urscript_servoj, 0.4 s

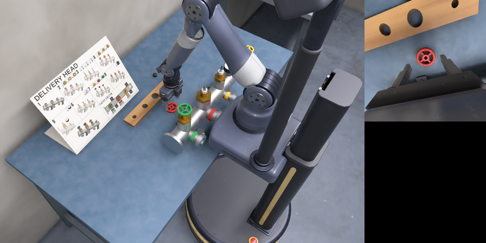R joints -9 50 107 1 24 8, 422 62 849, 0 1 -100, 2 -100 -1, 78. Torso joints 578. Base. Camera -166 812 2026, 33 -48 -81, -81 -59 2
servoj([-0.1653, 0.8654, 1.8604, 0.0132, 0.4131, 0.1319])
rq_move(74)
set_torso([0.578])
set_base([0.000, 0.000, 0.0000])

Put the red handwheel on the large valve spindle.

servoj([-0.1646, 0.9533, 1.8373, 0.0156, 0.3489, 0.1290])
